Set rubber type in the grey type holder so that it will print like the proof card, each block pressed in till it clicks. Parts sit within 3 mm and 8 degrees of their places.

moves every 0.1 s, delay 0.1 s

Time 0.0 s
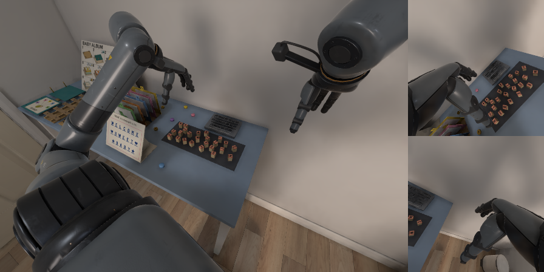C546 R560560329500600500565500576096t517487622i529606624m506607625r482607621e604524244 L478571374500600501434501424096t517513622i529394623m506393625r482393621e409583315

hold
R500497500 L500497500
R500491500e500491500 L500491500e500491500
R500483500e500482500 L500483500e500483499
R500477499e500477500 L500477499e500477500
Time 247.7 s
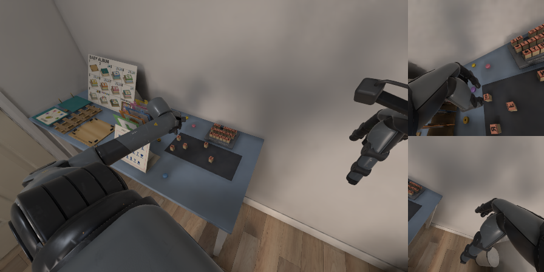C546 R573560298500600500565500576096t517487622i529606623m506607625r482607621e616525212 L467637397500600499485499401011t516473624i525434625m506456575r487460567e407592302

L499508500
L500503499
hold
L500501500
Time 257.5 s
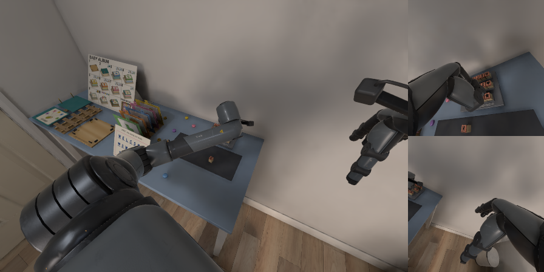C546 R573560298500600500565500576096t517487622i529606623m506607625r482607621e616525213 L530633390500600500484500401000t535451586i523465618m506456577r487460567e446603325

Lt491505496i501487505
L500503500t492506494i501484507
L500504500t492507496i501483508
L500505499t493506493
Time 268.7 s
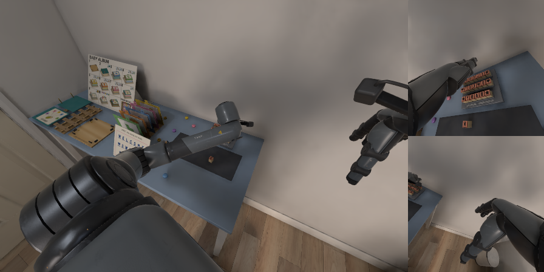C546 R573560298500600500565500576096t517487622i529606623m506607625r482607621e616525213 L529632388500600500484500401018t559402579i532371610m506363615r479368608e445603324

Lt479540508i492578515m500592469r508591475
Lt470543498i495558500m500559451r505567453
Lt474531494i497528495r502527458
Lt486516495i499510497
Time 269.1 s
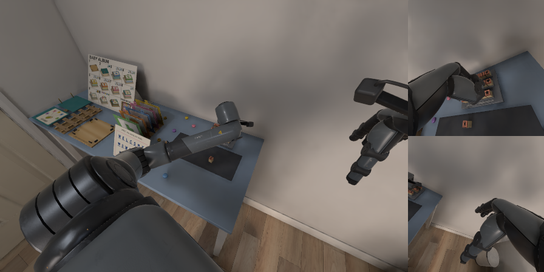C546 R573560298500600500565500576096t517487622i529606623m506607625r482607621e616525213 L529632388500600500484500401000t535449587i523456622m506455579r487459575e445603324

Lt490504493i500496501m500501496r500501494
Lt490505496i501492503r500500496
L501503501t491503494i501492503
L501505502t491504495i501489505
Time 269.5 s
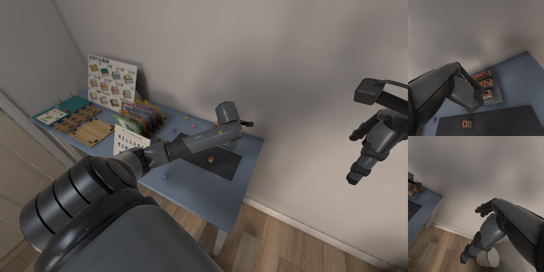C546 R573560298500600500565500576096t517487622i529606623m506607625r482607621e616525213 L529632388500600500484500401000t534453586i523464618m506456575r487460568e445603324

L502507503t491504494
L502507504t491505495
L501506503t492502496i501490504
L501505502t498501498i500497501
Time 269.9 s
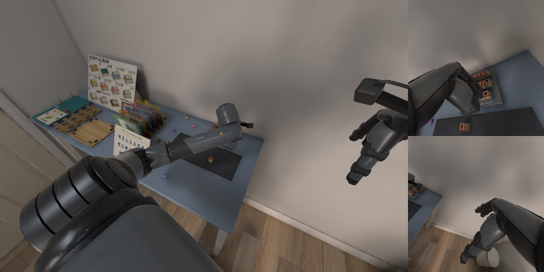C546 R573560298500600500565500576096t517487622i529606623m506607625r482607621e616525213 L530635389500600500484500401000t526457582i524453624m506456575r487460567e446604324

L501504502t499500499
L501503501t499500499i500501500
Lt499499499
hold
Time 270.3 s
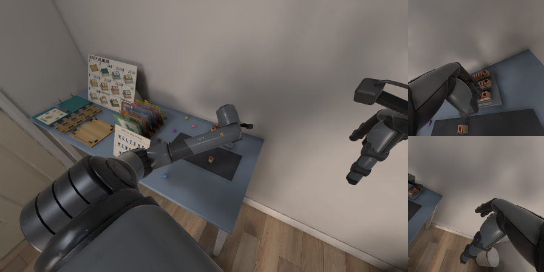C546 R573560298500600500565500576096t517487622i529606623m506607625r482607621e616525213 L530636390500600500484500401000t525457581i524451624m506456575r487460567e446604324

hold
L499503500t499499500i500501500
L499506499
L500508499
L500507500
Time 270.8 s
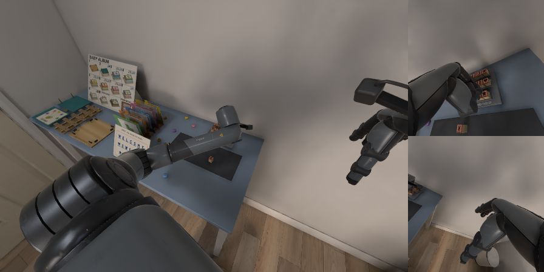C546 R573560298500600500565500576096t517487622i529606623m506607625r482607621e616525213 L530638390500600500484500401000t524456581i524452624m506456575r487460567e446604323

L500508500
L500509499
L499510498
L498512497
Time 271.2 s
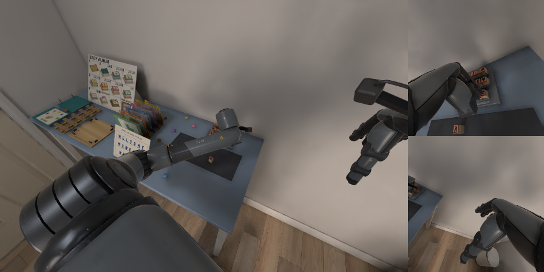C546 R573560298500600500565500576096t517487622i529606623m506607625r482607621e616526213 L530640390500600501484501401000t524456581i523453624m506456575r487460567e446605323

L498514498
L499513498
L499504499
L498495500
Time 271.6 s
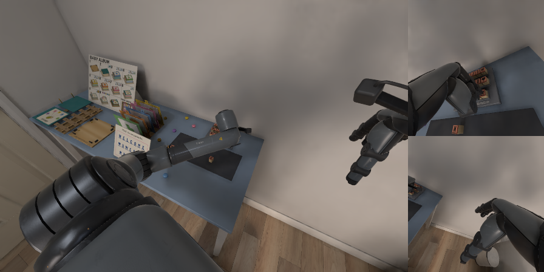C546 R573560298500600500565500576096t517487622i529606623m506607625r482607621e616526213 L530640390501600501484501401000t523456581i523453624m506456575r487460567e446605323

L492492505e494494505
L486493509
L489499506
L496504501
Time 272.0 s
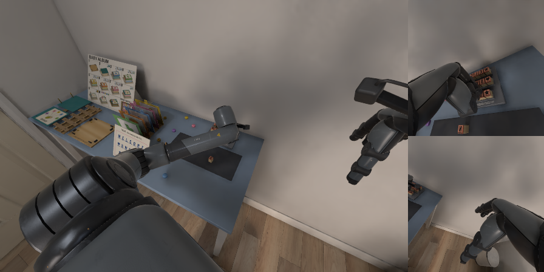C546 R573560298500600500565500576096t517487622i529606623m506607625r482607621e616525213 L526638392500600500484500401000t523456581i524452624m506456575r487460567e443603323

L499508500
L500510499
L500510498
L499512497
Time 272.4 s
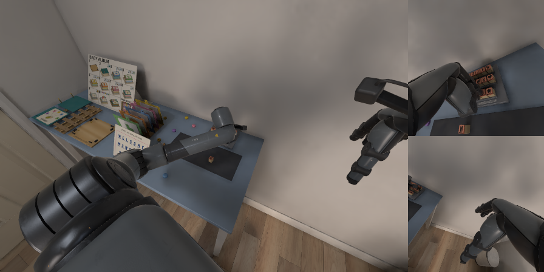C546 R573560298500600500565500576096t517487622i529606623m506607625r482607621e616525213 L526640392500600501484501401000t523456581i523453624m506456575r487460567e443604323

L499514497
L499512498
L500504499
L499495501
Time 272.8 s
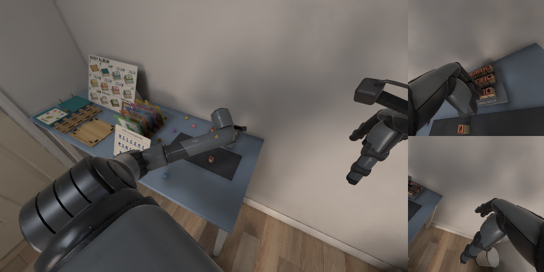C546 R573560298500600500565500576096t517487622i529606623m506607625r482607621e616526213 L526640393501600501484501401000t523457581i523453624m506456575r487460567e443604323

L493492505
L486493508
L488499505
L495504501
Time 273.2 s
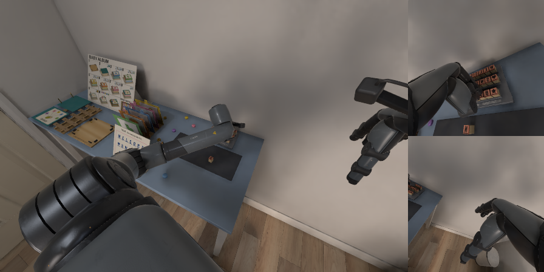C546 R573560298500600500565500576096t517487622i529606623m506607625r482607621e616525213 L522638394500600500484500401000t523456581i523453624m506456575r487460567e440603323

L500508500
L501510499
L500510499
L499512497
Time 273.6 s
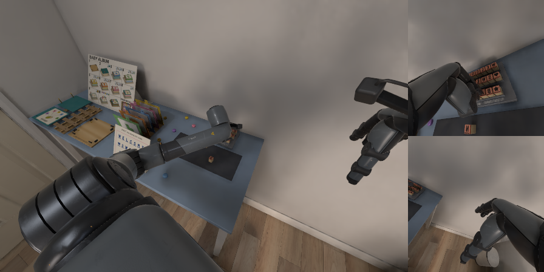C546 R573560298500600500565500576096t517487622i529606623m506607625r482607621e616525213 L522640395500600501484501401000t523457581i523454624m506456575r487460567e440603322

L498513497
hold
L500504499
L499494501
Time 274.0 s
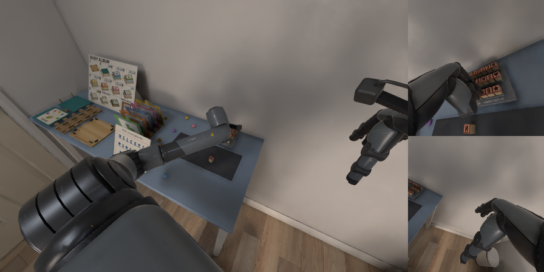C546 R573560298500600500565500576096t517487622i529606623m506607625r482607621e616526213 L522640395501600501484501401000t523457581i523453624m506456575r487460567e440604323

L493492505e495493504
L486493508
L489500505
L496505501
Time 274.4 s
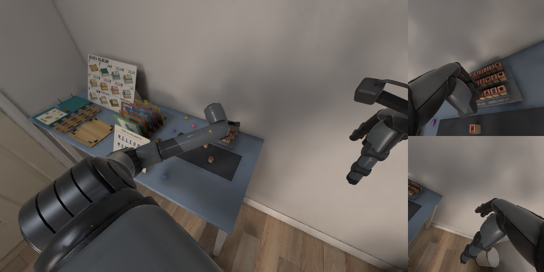C546 R573560298500600500565500576096t517487622i529606623m506607625r482607621e616525213 L518638396500600500484500401000t523456581i523453624m506456575r487460567e438601323

L499508500
L500510499
L500510499
L499512497
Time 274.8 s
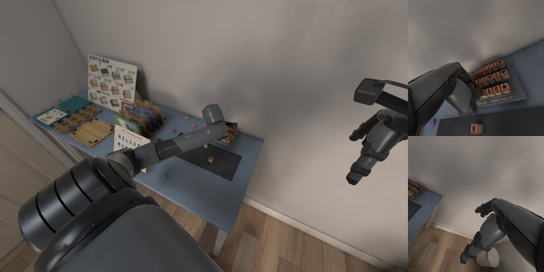C546 R573560298500600500565500576096t517487622i529606623m506607625r482607621e616526213 L517640397500600501484501401000t523457581i523453624m506456575r487460567e438602322

L498513497
L499512498
L500504499
L499494501
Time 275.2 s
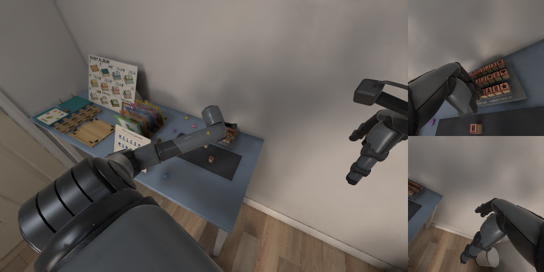C546 R573560298500600500565500576096t517487622i529606623m506607625r482607621e616526213 L517641397501600501484501401000t523457581i523453624m506456575r487460567e438602322

L492492505
L486493508
L489500505
L496504502
